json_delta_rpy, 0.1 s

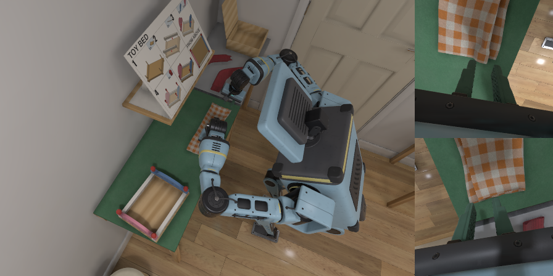R 534 -220 852, 15 0 -99, 99 0 15, 26. L 529 80 855, 15 0 -99, -99 0 -15, 26. Base. Camera 363 648 1965, 15 -48 -86, -92 -39 6

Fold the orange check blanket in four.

{"left": {"position": {"x": -0.4, "y": 0.0, "z": 0.9}}}
